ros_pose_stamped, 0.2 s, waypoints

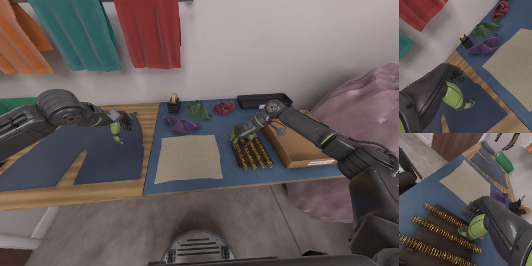R 497 -223 831, -1 1 -100, -6 100 1, 28, tips 15 25 125, 21 68 125, 4 69 125, -12 69 122, -28 71 109. L 467 259 969, -1 0 -100, -98 18 1, 52, tips 15 -13 124, 21 -80 125, 4 -80 125, -12 -81 122, -27 -83 109. Base. Head -3 46. Camera 103 -4 1343, 69 -4 -72, -5 -100 0
right_pose: {position: {x: 0.4972, y: -0.2233, z: 0.8306}, orientation: {x: 0.031, y: -1.000, z: -0.003, w: 0.006}}
right_gripper: {position: 0.0281}
right_thumb: {thumb_x: 0.0151, thumb_y: 0.0253, thumb_z: 0.1248}
right_index: {index_x: 0.0210, index_y: 0.0683, index_z: 0.1252}
right_middle: {middle_x: 0.0041, middle_y: 0.0685, middle_z: 0.1251}
right_ring: {ring_x: -0.0124, ring_y: 0.0686, ring_z: 0.1217}
right_little: {little_x: -0.0276, little_y: 0.0708, little_z: 0.1090}
left_pose: {position: {x: 0.4666, y: 0.2588, z: 0.9694}, orientation: {x: 0.642, y: -0.767, z: -0.002, w: 0.002}}
left_gripper: {position: 0.0520}
left_thumb: {thumb_x: 0.0151, thumb_y: -0.0133, thumb_z: 0.1243}
left_index: {index_x: 0.0210, index_y: -0.0803, index_z: 0.1251}
left_middle: {middle_x: 0.0041, middle_y: -0.0803, middle_z: 0.1251}
left_ring: {ring_x: -0.0124, ring_y: -0.0811, ring_z: 0.1216}
left_little: {little_x: -0.0274, little_y: -0.0830, little_z: 0.1090}
base: {forward: 0.0000, left: 0.0000, turn_left: 0.000}
head: {pan: -0.051, tilt: 0.805}

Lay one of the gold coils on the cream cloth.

right_pose: {position: {x: 0.4952, y: -0.2220, z: 0.8265}, orientation: {x: 0.031, y: -1.000, z: -0.003, w: 0.006}}
right_gripper: {position: 0.0280}
right_thumb: {thumb_x: 0.0152, thumb_y: 0.0250, thumb_z: 0.1248}
right_index: {index_x: 0.0209, index_y: 0.0679, index_z: 0.1253}
right_middle: {middle_x: 0.0041, middle_y: 0.0687, middle_z: 0.1252}
right_ring: {ring_x: -0.0124, ring_y: 0.0686, ring_z: 0.1218}
right_little: {little_x: -0.0276, little_y: 0.0705, little_z: 0.1091}
left_gripper: {position: 0.0521}
left_thumb: {thumb_x: 0.0153, thumb_y: -0.0129, thumb_z: 0.1243}
left_index: {index_x: 0.0209, index_y: -0.0810, index_z: 0.1254}
left_middle: {middle_x: 0.0041, middle_y: -0.0805, middle_z: 0.1251}
left_ring: {ring_x: -0.0124, ring_y: -0.0809, ring_z: 0.1216}
left_little: {little_x: -0.0274, little_y: -0.0825, little_z: 0.1088}
base: {forward: 0.0001, left: -0.0001, turn_left: 0.000}
